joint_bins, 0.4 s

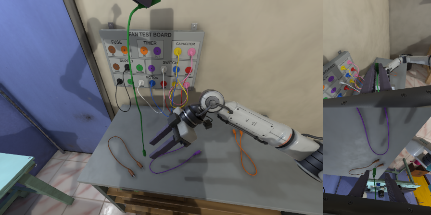R joints 60 33 -61 107 -85 73 152, 389 29 112, -16 66 -73, -99 -9 13, 49. L joints 111 49 -57 108 -61 64 5, 402 28 521, 31 -85 -43, -94 -35 0, 11. Torso joints 305. Base. Head 0 40. Camera 155 0 504, 77 0 -64, 0 -100 0

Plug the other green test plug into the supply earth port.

128 126 128 124 128 128 125 97 128 128 128 128 128 128 128 0 128 128 128 128 128 128
